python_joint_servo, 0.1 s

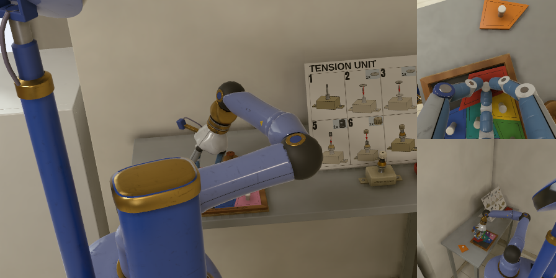R joints 105 79 93 119 120 -72 -110, 379 -199 60, 19 36 -91, 51 -83 -22, 10, tips 0 -14 146, 11 6 146, -10 6 146. Torso joints 470. Camera -951 113 994, 82 -22 -52, -29 -95 -7
arm.servo_j([1.840, 1.380, 1.629, 2.070, 2.091, -1.261, -1.913])
arm.gripper.move(0.010)
arm.move_thumb(0.000, -0.014, 0.146)
arm.move_index(0.011, 0.006, 0.146)
arm.move_middle(-0.010, 0.006, 0.146)
torso.move(0.470)

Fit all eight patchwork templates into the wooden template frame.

arm.servo_j([1.828, 1.399, 1.603, 2.070, 2.071, -1.259, -1.951])
arm.gripper.move(0.000)
arm.move_thumb(0.000, -0.009, 0.144)
arm.move_index(0.006, 0.002, 0.144)
arm.move_middle(-0.003, 0.001, 0.142)
